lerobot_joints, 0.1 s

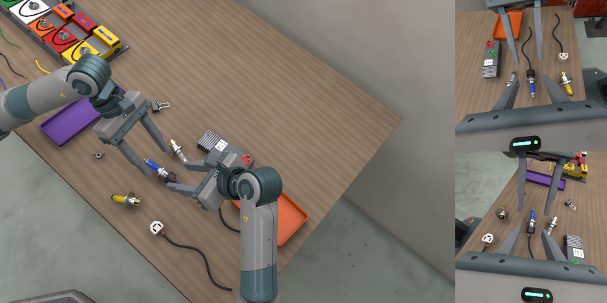R joints 48 31 -26 102 -91 96 -39, 605 -120 66, -1 71 -70, 100 1 0, 57. L joints 59 16 -43 100 -104 95 -22, 604 -44 73, 1 -58 -82, -100 -1 0, 66. Torso joints 621. Camera 269 -357 973, 45 18 -88, 53 -84 10
{"right_j1.pos": 48.0, "right_j2.pos": 31.3, "right_j3.pos": -26.4, "right_j4.pos": 101.9, "right_j5.pos": -90.6, "right_j6.pos": 95.6, "right_j7.pos": -39.3, "right_grip.pos": 45, "left_j1.pos": 59.4, "left_j2.pos": 16.1, "left_j3.pos": -43.3, "left_j4.pos": 100.5, "left_j5.pos": -103.6, "left_j6.pos": 95.1, "left_j7.pos": -21.9, "left_grip.pos": 52, "t1.pos": 621.2}

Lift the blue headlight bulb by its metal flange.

{"right_j1.pos": 47.6, "right_j2.pos": 30.9, "right_j3.pos": -26.8, "right_j4.pos": 101.7, "right_j5.pos": -91.2, "right_j6.pos": 95.2, "right_j7.pos": -39.6, "right_grip.pos": 41, "left_j1.pos": 59.2, "left_j2.pos": 15.8, "left_j3.pos": -43.8, "left_j4.pos": 100.0, "left_j5.pos": -104.1, "left_j6.pos": 95.1, "left_j7.pos": -22.0, "left_grip.pos": 48, "t1.pos": 621.1}
